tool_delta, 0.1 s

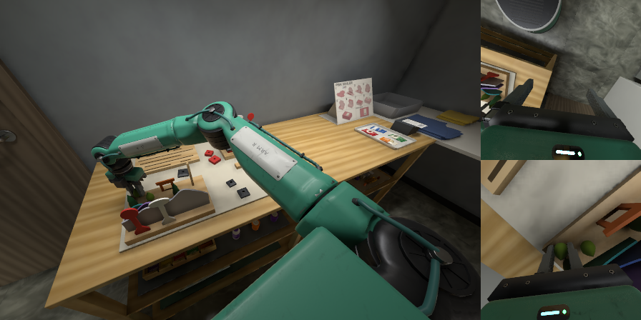R -407 505 414, 0 100 1, 100 0 -9, 27. L -512 312 20, 0 100 0, -82 0 -57, 110. Base. Head -34 39. Camera 567, 0 63 78, 100 0 0

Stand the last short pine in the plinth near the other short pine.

R500500506500500500488 L500500500 B500500500
